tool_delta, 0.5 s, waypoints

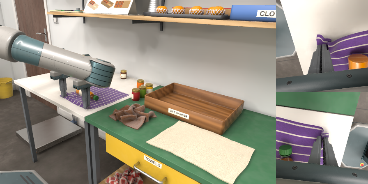R -279 516 1098, -1 100 0, -65 -1 -76, 7. L -458 516 1252, 0 100 0, 66 0 75, 2. Base. Camera 529, 1 36 93, 100 -3 0

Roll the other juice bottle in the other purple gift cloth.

R500499503501500500494 L500501501500500500500 B499499500
